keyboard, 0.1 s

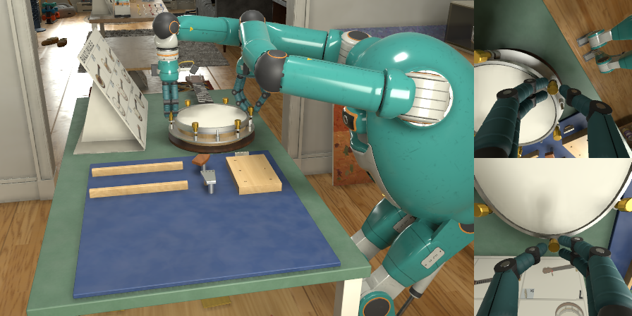R -188 479 1407, 0 100 -1, 20 0 -98, 17, tips 0 -17 146, 12 16 146, -12 16 147. L 42 479 1448, 0 100 0, 89 0 -45, 16, tips 0 18 146, 12 -15 147, -12 -16 146. Base. Camera 568, 0 41 91, 100 0 0

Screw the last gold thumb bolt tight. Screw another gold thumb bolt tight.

R> q12 L> q12
